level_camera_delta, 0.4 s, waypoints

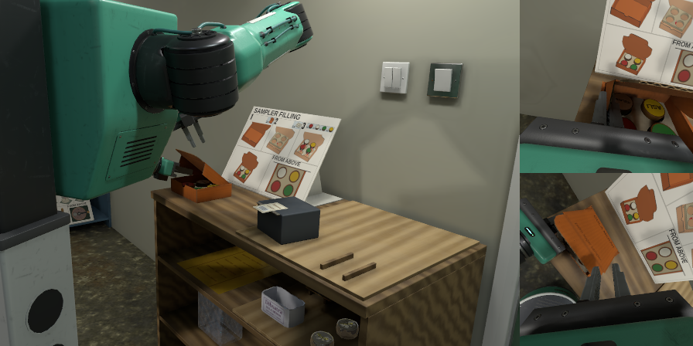R -182 228 1296, 32 86 39, 87 -43 24, 20. L -230 355 1416, 72 31 62, 65 -1 -76, 2. Base. Camera 1216, 1 24 97, 100 -3 0

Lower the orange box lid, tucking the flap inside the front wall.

R494506530479475495500 L500503501500500501503 B500500500
